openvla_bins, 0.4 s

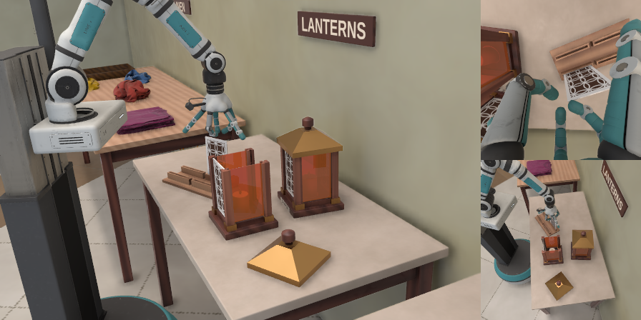R -75 -89 1667, 5 93 37, 45 -35 82, 24, tips 0 -20 133, 113 -37 129, 12 16 133, -12 16 133, -113 -36 129. Base. Camera 730, -7 -93 -36

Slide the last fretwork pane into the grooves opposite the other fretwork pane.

118 125 176 129 174 143 38 128 128 128 128 128 128 128 128 128 128 128 128 128 128 128 128 128 128
